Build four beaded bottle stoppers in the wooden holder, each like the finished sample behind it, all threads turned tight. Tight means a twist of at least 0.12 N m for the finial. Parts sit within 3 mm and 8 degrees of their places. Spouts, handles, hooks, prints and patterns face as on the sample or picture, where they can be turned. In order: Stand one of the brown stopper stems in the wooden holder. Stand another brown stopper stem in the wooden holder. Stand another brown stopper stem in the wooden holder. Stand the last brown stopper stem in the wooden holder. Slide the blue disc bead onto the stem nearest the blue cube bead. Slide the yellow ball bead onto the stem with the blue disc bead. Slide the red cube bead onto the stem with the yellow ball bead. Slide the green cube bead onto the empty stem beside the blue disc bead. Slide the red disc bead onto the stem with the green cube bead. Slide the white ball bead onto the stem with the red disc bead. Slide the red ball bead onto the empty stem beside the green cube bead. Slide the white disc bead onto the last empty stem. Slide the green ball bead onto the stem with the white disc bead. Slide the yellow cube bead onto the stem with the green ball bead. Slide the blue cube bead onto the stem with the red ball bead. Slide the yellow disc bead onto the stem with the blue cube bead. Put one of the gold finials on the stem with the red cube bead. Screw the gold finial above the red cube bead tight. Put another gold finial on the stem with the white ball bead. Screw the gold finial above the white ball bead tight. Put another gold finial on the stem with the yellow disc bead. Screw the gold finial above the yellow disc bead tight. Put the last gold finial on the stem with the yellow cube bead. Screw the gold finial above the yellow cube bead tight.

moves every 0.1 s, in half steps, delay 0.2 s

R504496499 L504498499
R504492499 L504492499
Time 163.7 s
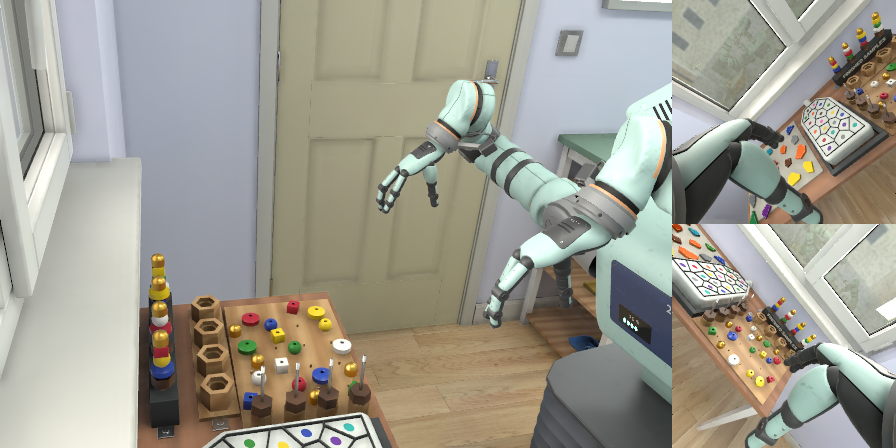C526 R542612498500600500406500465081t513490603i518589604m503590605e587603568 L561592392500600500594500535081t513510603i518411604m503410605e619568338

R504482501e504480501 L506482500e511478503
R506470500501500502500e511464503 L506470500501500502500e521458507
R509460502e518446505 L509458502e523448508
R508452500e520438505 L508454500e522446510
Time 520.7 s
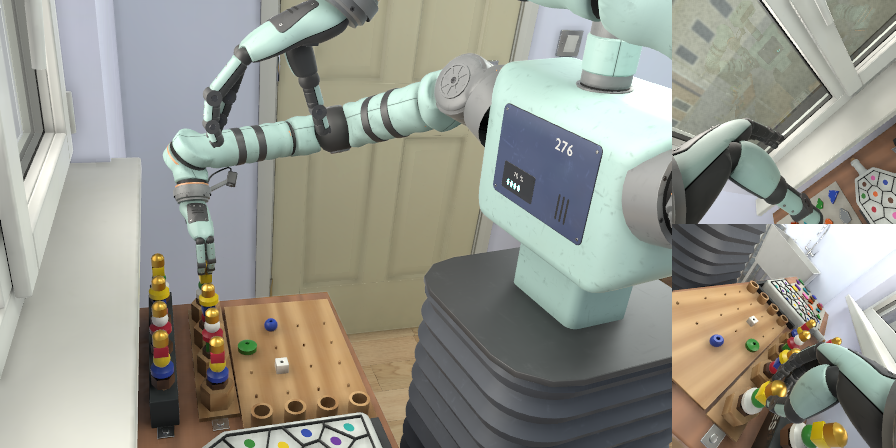C526 R452644489501600501518501402014t512526604i521553604m505553605e510593541 L488543382500600500593500537081t513510603i518411604m503410605e565509339

R504498499499604502500e542496538
R505498496498602501500
R505498496500602500500e522530498
R503498497501604502500t505517494i498493498m500490496
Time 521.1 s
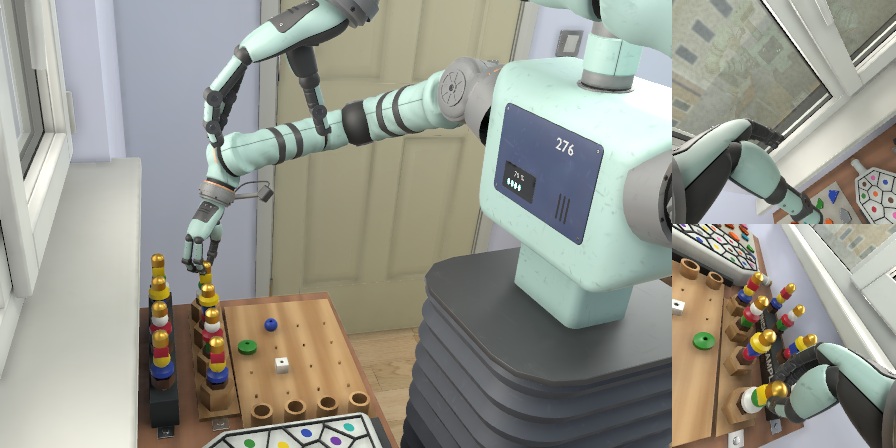C526 R452645489501600501443501418014t511526604i521553604m505553605e521592552 L488543382500600500593500537081t513510603i518411604m503410605e565509339

R502498499501606502500
R502496499501606502500
R501496498502604501500t508516495
R501496498502600501500e489576395
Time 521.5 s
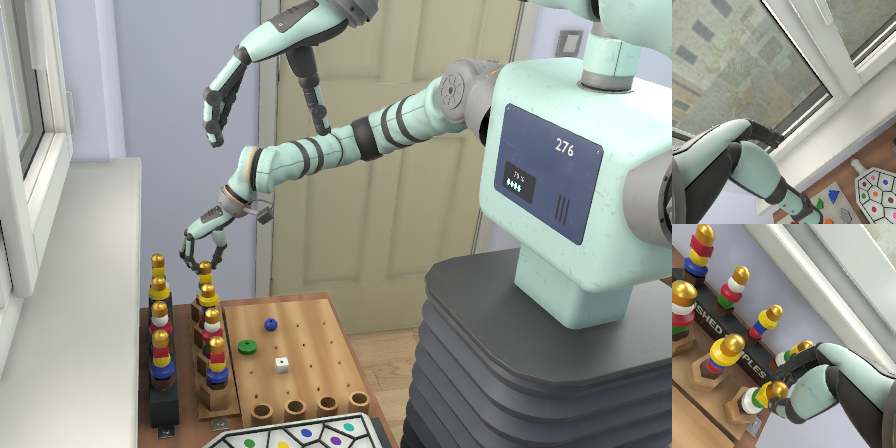C526 R452645489501600499400501492014t509527603i520553604m505554605e524605545 L488543382500600500593500537081t513510603i518411604m503410605e565509339

R501496498502584501500
R503496497504560499500t509514495m500493497
R503498497504532499500t510513496i498493498m500495498
Rt510511496m500496498
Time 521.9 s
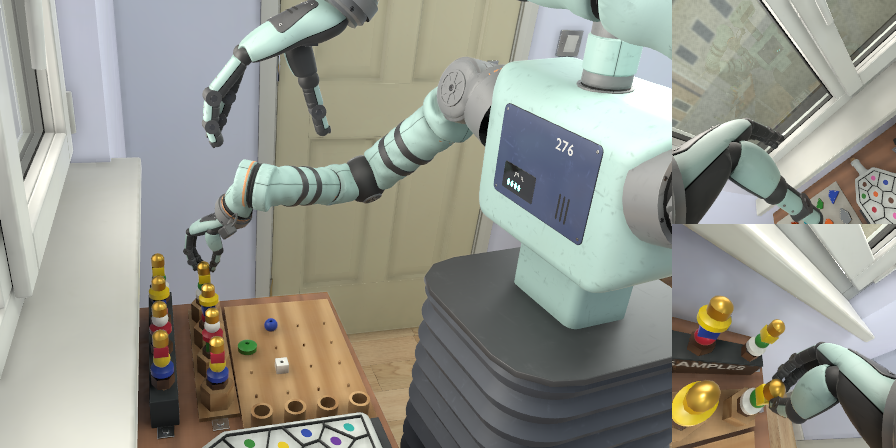C526 R452644489500600499417501556012t509528603i521554605m505550604e523618526 L488543382500600500593500537081t513510603i518411604m503410605e565509339

Rt511510497
R502498499500502500500i498493498m500497499
Rt508507498i498495498m500498499
Rt499501500i500498500m500501501
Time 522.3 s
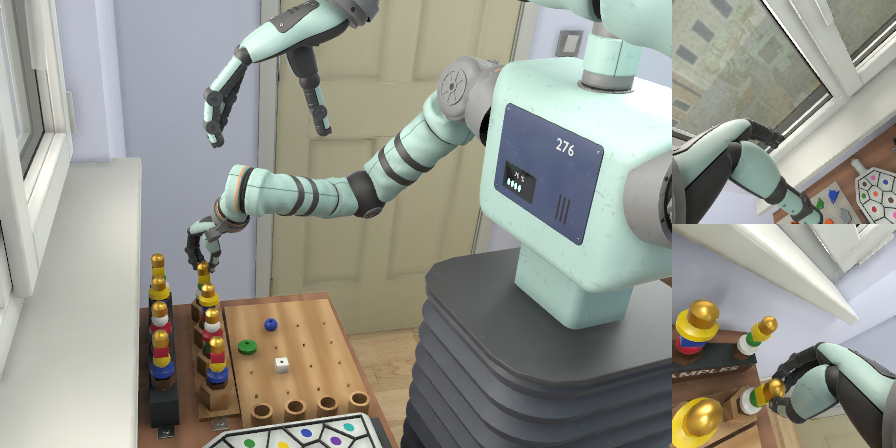C526 R452645489500600500422500563012t509528603i521554605m505550604e523619524 L488543382500600500593500537081t513510603i518411604m503410605e565509339

R502498499500498500500t495498500i501500500m500503501
R502498499500494500500t496497500i501500500m500504501
R502498499500488500500t498497500i500501500m500504501
R502496501500470500500t499497500i500503500m500504500
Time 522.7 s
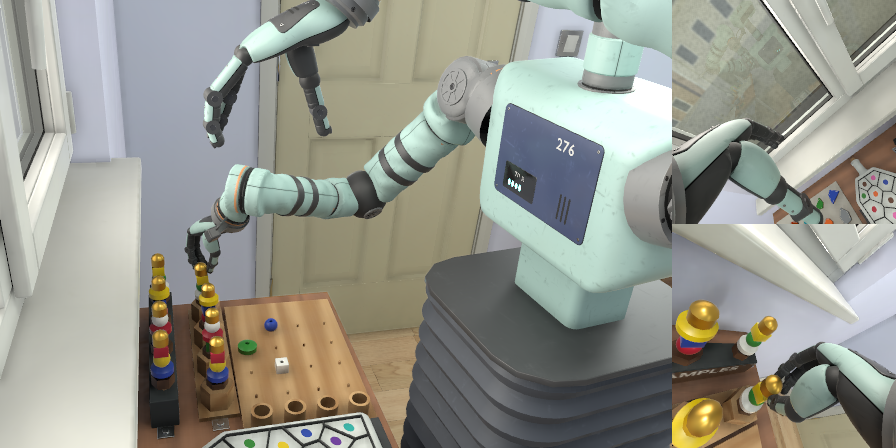C526 R452644489500600500422500563012t511528603i521556605m505549603e523619524 L488543382500600500593500537081t513510603i518411604m503410605e565509339

R502496501500450500500t500496500i500504500m500505500e497458569
R502496501500426500500t501496501i500502500
R502496501498408501500t502496501m500504501
R504496501498400499500t503497501i499500500
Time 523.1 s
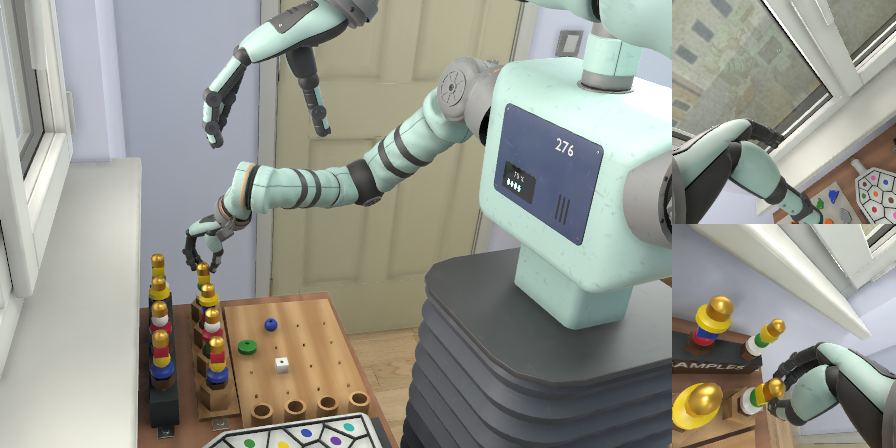C526 R452645489501600501410500544019t509524603i521558605m505554604e523614533 L488543382500600500593500537081t513510603i518411604m503410605e565509339

R502494501498400501500m500502501
R500494500498418501500
R502494499498442501500t501499500
R502494499498470501500
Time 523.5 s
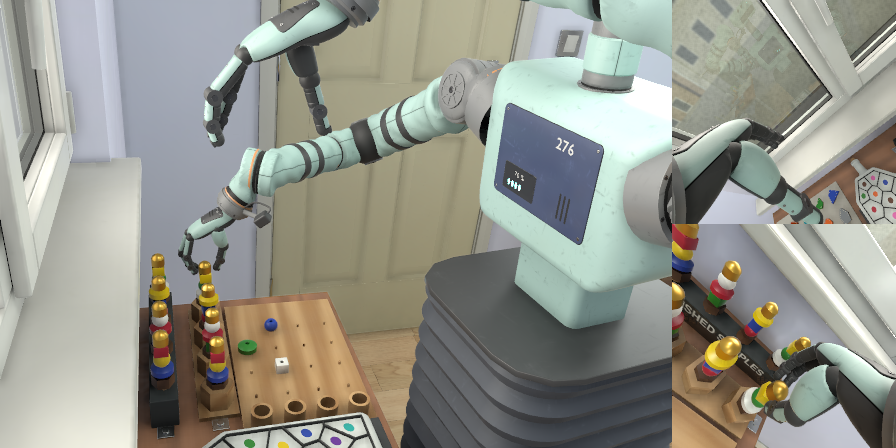C526 R452645489500600501406501466025t512520604i520559605m505558605e524596552 L488543382500600500593500537081t513510603i518411604m503410605e565509339

hold
R502496499500498500500
hold
hold
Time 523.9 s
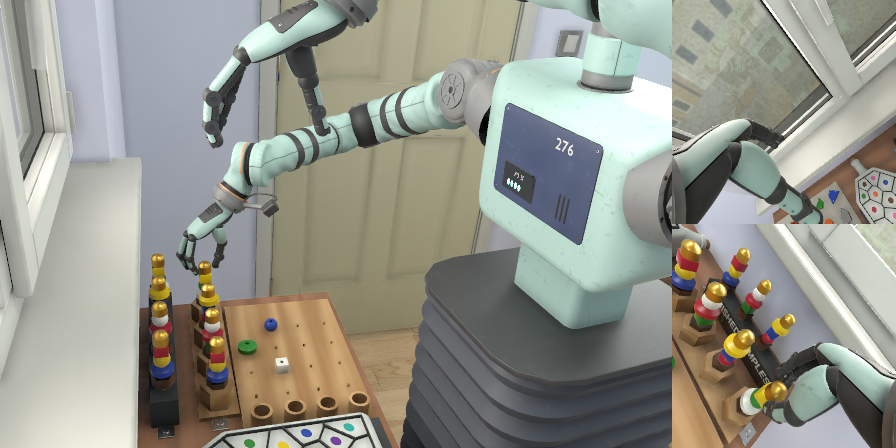C526 R452644489500600500414500448026t512520604i520559605m505558605e524594553 L488543382500600500593500537081t513510603i518411604m503410605e565509339

Rt500502500i500497500m500498500
Rt500504500i500495500m500495500
Rt500504500i500495500
Rt500504500i500495500m500495500
Rt500504500
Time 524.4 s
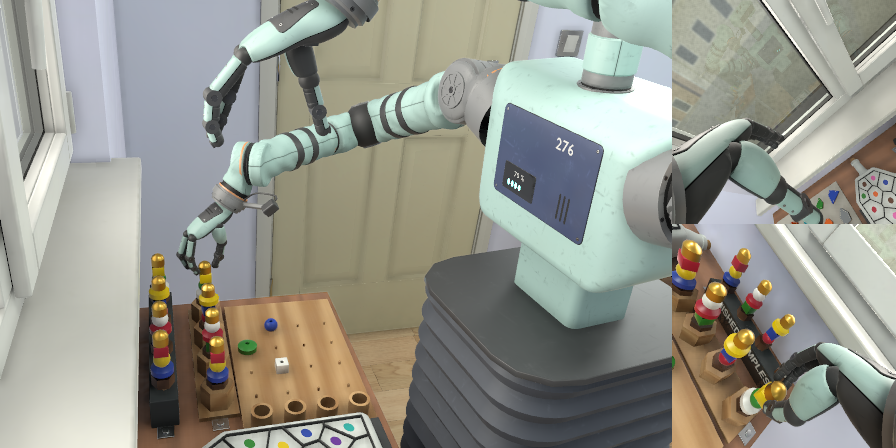C526 R452644489500600500415500448021t512522604i520555605m505556605e523594553 L488543382500600500593500537081t513510603i518411604m503410605e565509339

Rt501506499i499497499m500498499
Rt502520493i498490496m500492496
Rt504531485i497484493m499486492
R504496499500502500500t503528487i498485494m499487494
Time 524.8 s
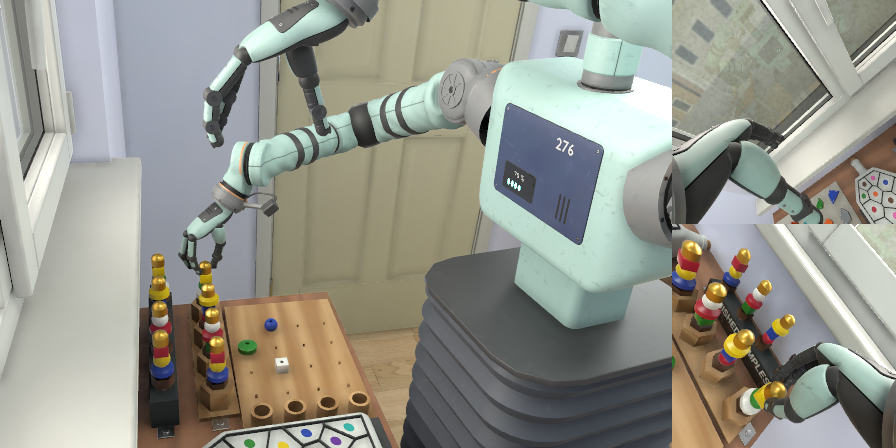C526 R452644489500600500415500448016t513525604i520553605m505553605e523594553 L488543382500600500593500537081t513510603i518411604m503410605e565509339

R504496499500514500500t504527488i498484494m499487494
R502496499500528500500t504526489
R504496499500542500500t504524490i498485495m501488495
R503496497500558500500t505522491i498487495m501489495
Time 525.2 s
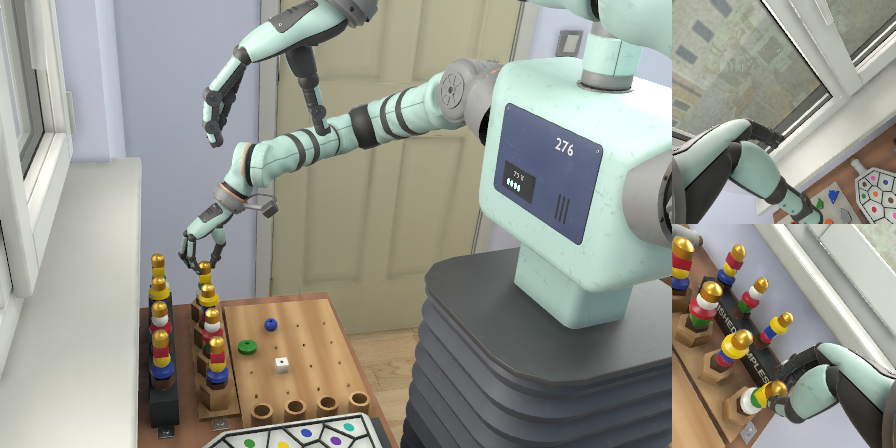C526 R452644489500600500411500454013t511527604i520553605m504552604e524594553 L488543382500600500593500537081t513510603i518411604m503410605e565509339

R503498497500574500500t506519493i498489496m501490496
R501498498502586499500t508516495i497492497m499491497
R501498498502592501500t510514496i498494498m499492497
R502498499502590501500t511513496i498496499
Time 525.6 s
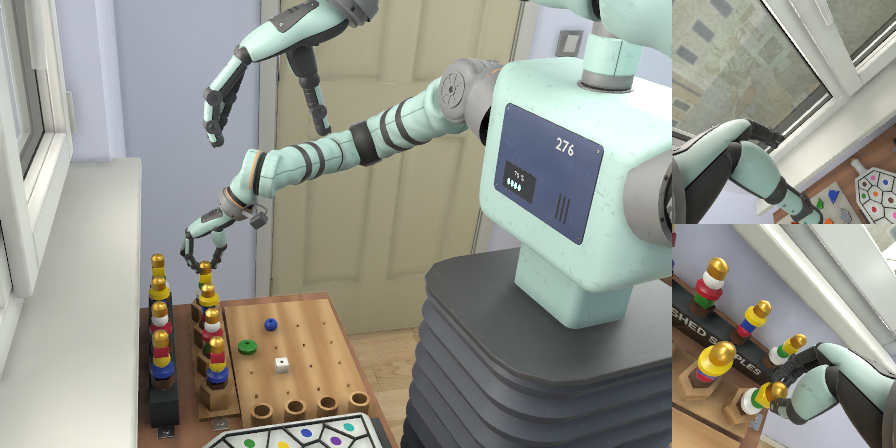C526 R452644489501600500400501509013t506526603i521549604m506554605e523605544 L488543382500600500593500537081t513510603i518411604m503410605e565509339

R504498499502574499500t512512497i499498500m499491497
R503498497502554499500t512513497m499488496
R504498499502530499500t513515496i499496499m499487495
Rt505513495i499498499
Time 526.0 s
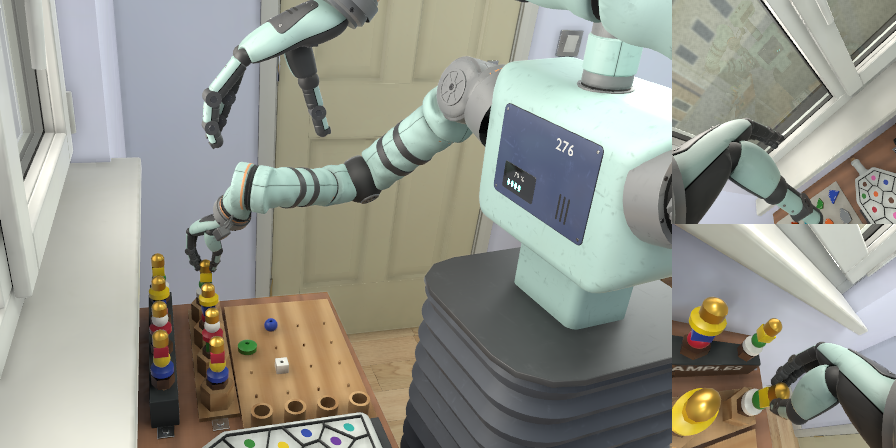C526 R452644489500600500418500557013t509526604i520548604m506556606e522615531 L488543382500600500593500537081t513510603i518411604m503410605e565509339

Rt499506498i500498499m500491497
Rt494500500i500499500m500497500
Ri500499500
R504492499
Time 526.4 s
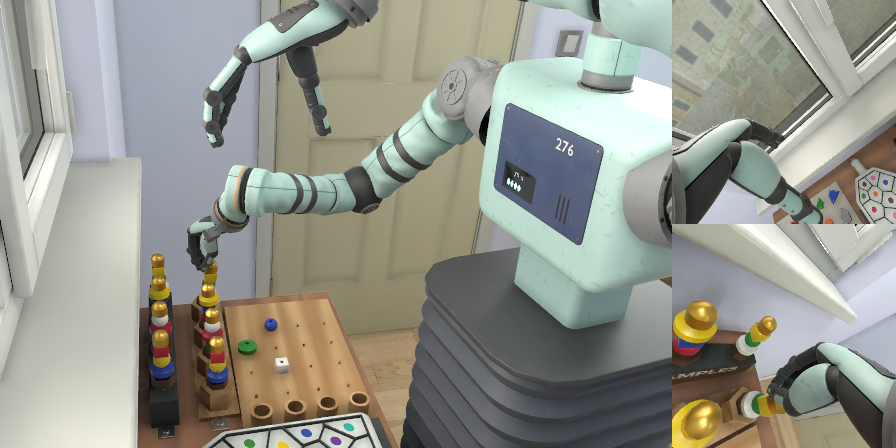C526 R452644489500600500423500564000t519536601i519546604m505547604e522618525 L488543382500600500593500537081t513510603i518411604m503410605e565509339

R504486499t495497501i500499500m500499500
R504476499t495496502i500500501m500499500
R504470501t495495502i500501501
R506474500m500500501
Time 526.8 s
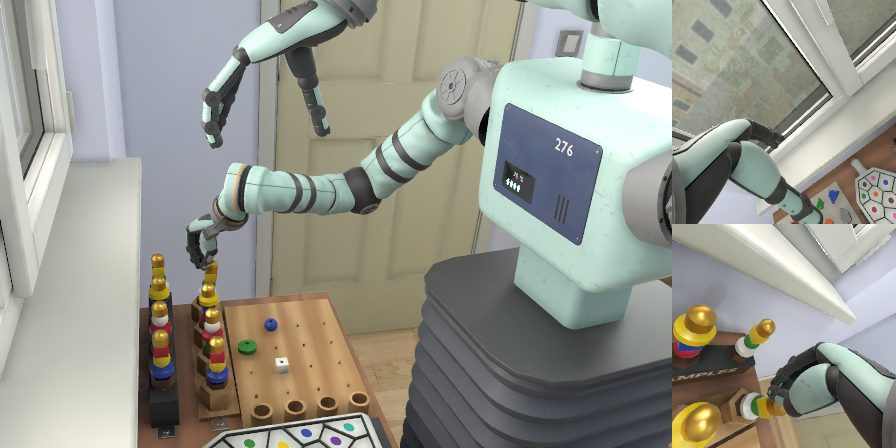C526 R451643489500600501423500564000t518535602i519546604m505548604e522618525 L488543382500600500593500537081t513510603i518411604m503410605e565509339

R504478499t497494502i501505501m500504501
hold
R500494500
Ri500501500
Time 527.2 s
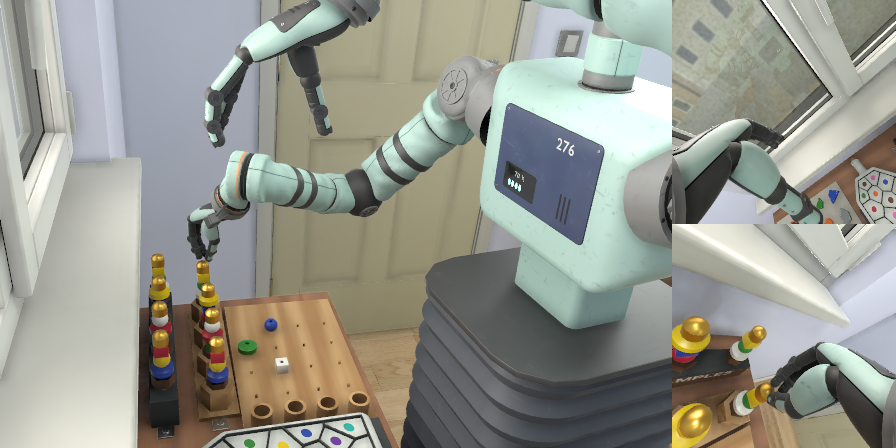C526 R452638489500600500423500564007t513529604i520549605m505549605e522618523 L488543382500600500593500537081t513510603i518411604m503410605e565509339

hold
hold
hold
hold
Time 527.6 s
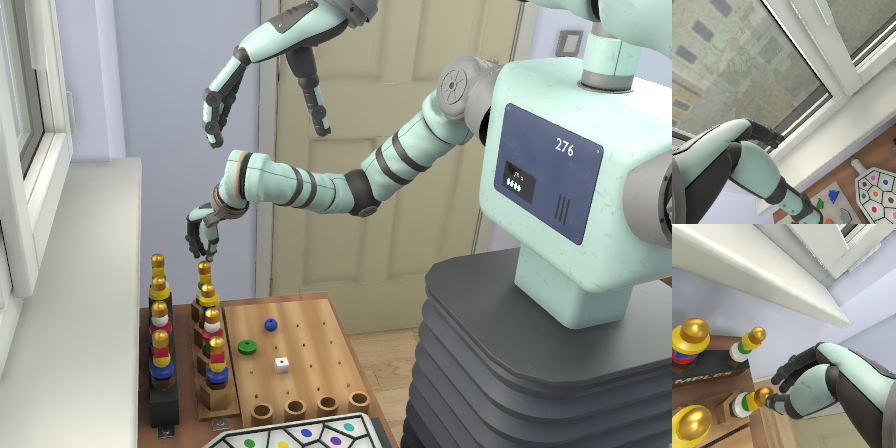C526 R452638489501600500423500564011t513527605i520551606m505551605e521618523 L488543382500600500593500537081t513510603i518411604m503410605e565509339

R502494499500492500500t500497500i500504500m500504500
R502490499500484500500t500491500i500509500m500509500
R502492499500472500500t500490500i500510500m500510500
R502496501500458500500
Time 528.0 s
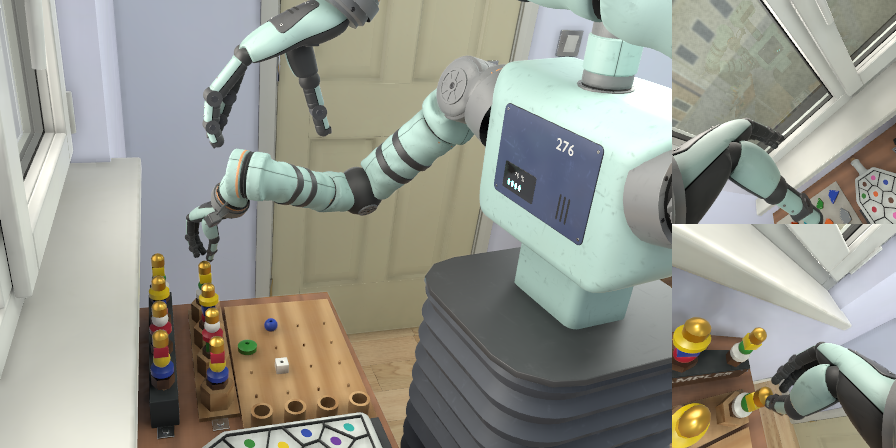C526 R452637489500600501419500559018t513524605i520555606m505555605e521617525 L488543382500600500593500537081t513510603i518411604m503410605e565509339

R502496501498454501500
R502496501498458501500
R502496499500468500500
R502496499500482500500
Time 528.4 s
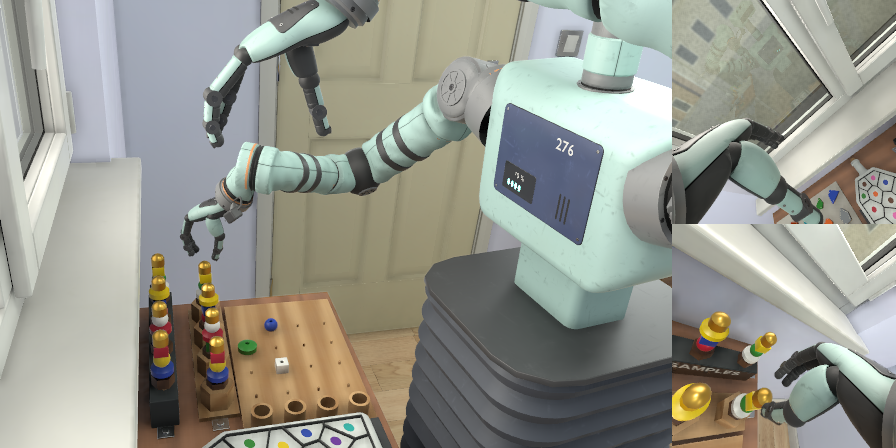C526 R452637489500600500406500534032t513517605i520561606m505562605e522612534 L488543382500600500593500537081t513510603i518411604m503410605e565509339

R502496499498492501500
hold
R502496499500500500500
hold
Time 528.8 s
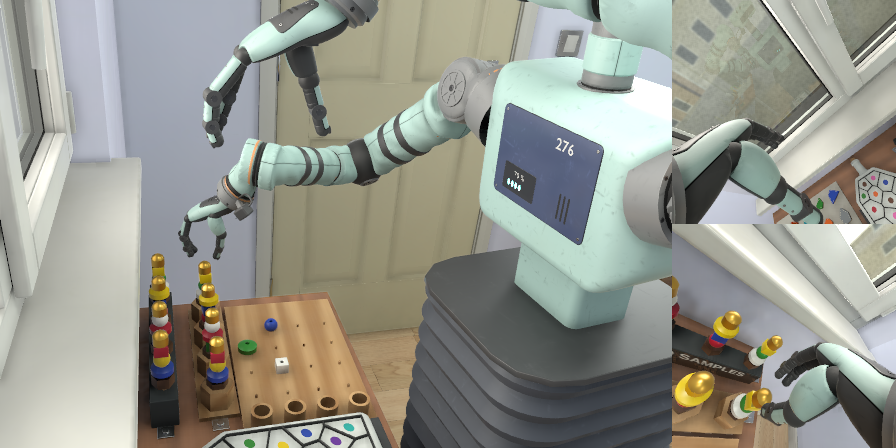C526 R452637489500600500402500522032t513517605i520562606m505562605e522609539 L488543382500600500593500537081t513510603i518411604m503410605e565509339

R504498499
R504504499
R504510499
R504512501
R504514499
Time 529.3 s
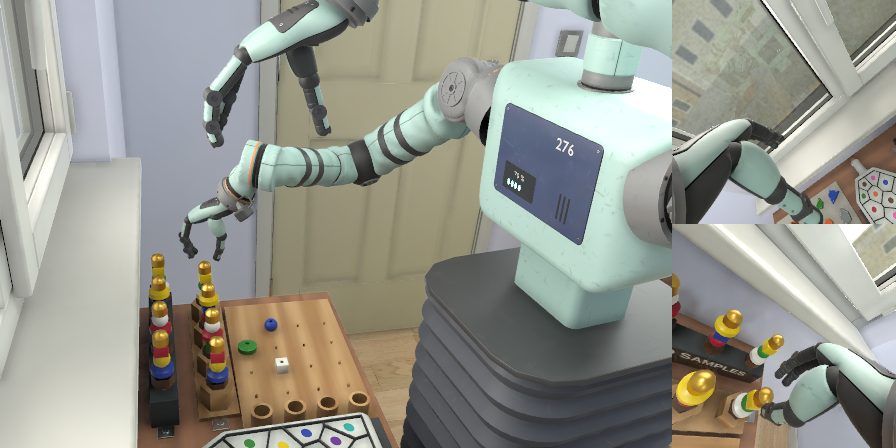C526 R452638489500600500403500522032t513517605i520562606m505562605e523609539 L488543382500600500593500537081t513510603i518411604m503410605e565509339

R502516499
R502516499
R504512499
R502508499
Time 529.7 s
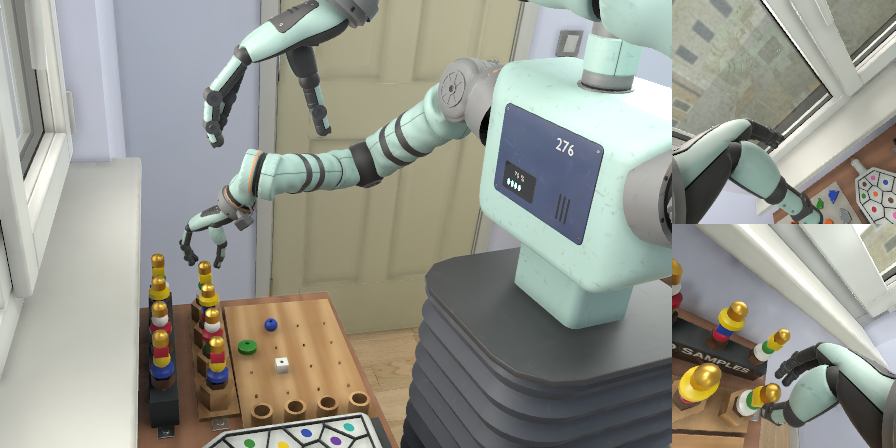C526 R452643489500600500403500522032t513517605i520562606m505562605e524610539 L488543382500600500593500537081t513510603i518411604m503410605e565509339

hold
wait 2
Rt500504500i500498500m500499500
R504498499500498500500t501509498i500496499m500497499
R504498499500496500500t500504500i500498500m500499500
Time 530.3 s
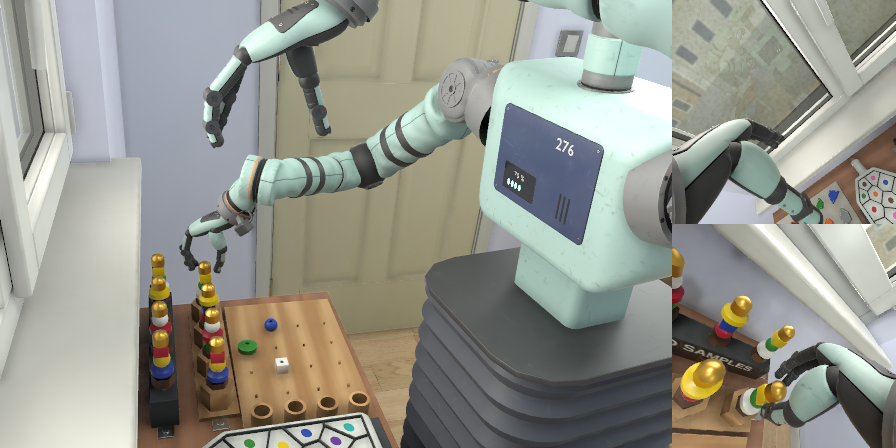C526 R452644489500600500403500522032t512517605i520562606m505562605e524610539 L488543382500600500593500537081t513510603i518411604m503410605e565509339

R502496499500490500500t500499500i500499500m500498500e495488512
R502496499500478500500
R502496499500468500500m500499500
R502496501500476500500t500499500
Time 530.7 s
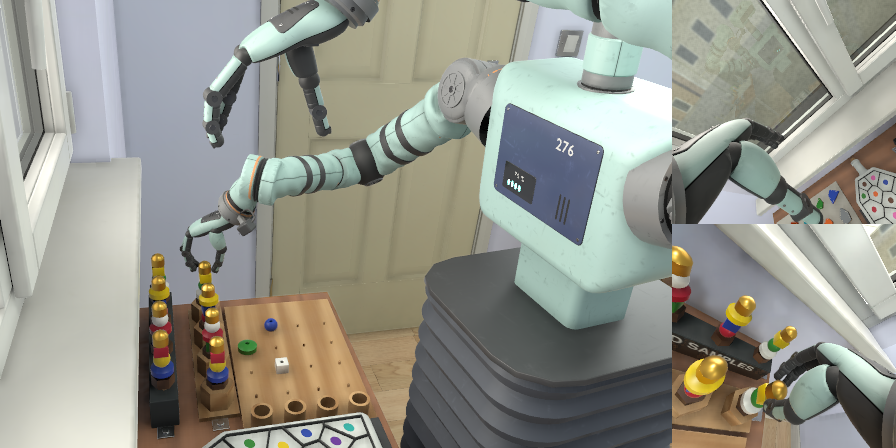C526 R452644489500600500401500516026t513521604i520559605m505560605e524609541 L488543382500600500593500537081t513510603i518411604m503410605e565509339

hold
hold
hold
Rt500505500i500495500m500495500
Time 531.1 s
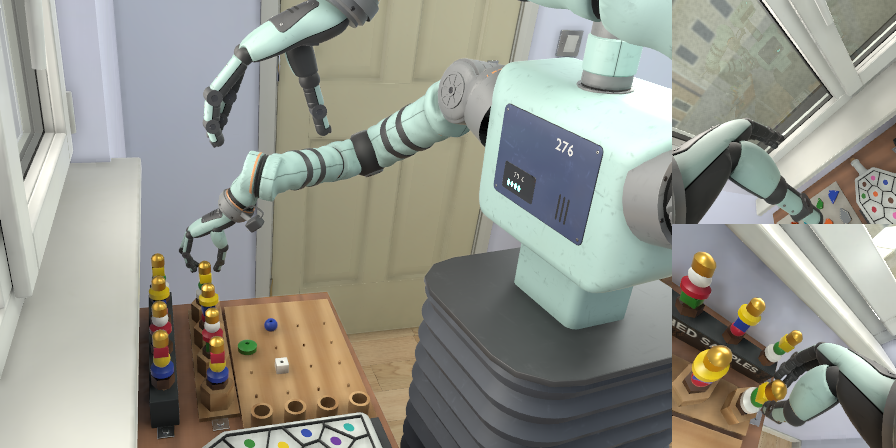C526 R452644489500600500400500503027t513520604i520559605m505559605e525606545 L488543382500600500593500537081t513510603i518411604m503410605e565509339

hold
R502496499t500505500i500495500m500495500
Rt500504500i500496500m500496500
Rt501507498i499496499m500497499
Rt502521492i498490496m500491495
Rt504532484i497484493m499485492
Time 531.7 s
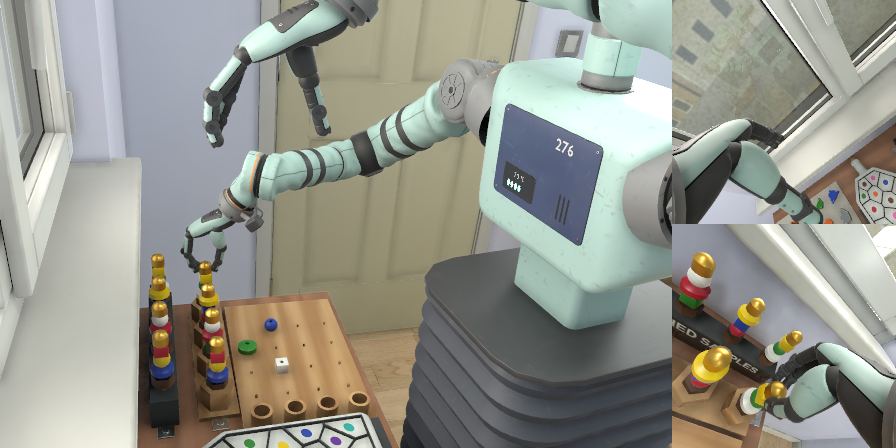C526 R452644489501600500400501503018t513524605i520554606m505554605e525606545 L488543382500600500593500537081t513510603i518411604m503410605e565509339

Rt503528487i498486494m499487493
R504496499500510500500i498485495m499486494
R504496499500526500500
R502496499500546500500t503525489
